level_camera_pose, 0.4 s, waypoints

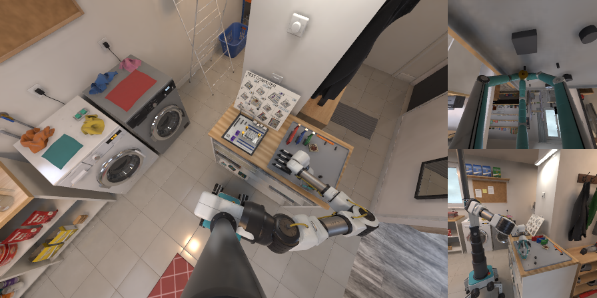R 595 1045 124, 52 71 -49, 85 -36 38, 7, tips 0 -11 199, 9 7 199, -7 4 198. Base. Camera 1063, 0 93 36, 100 0 0
R649761281552571451585464538007t500500500i500500500m500500500 B500500500

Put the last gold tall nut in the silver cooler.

R649760281551571451585464538000t500503499i497495498m500500499
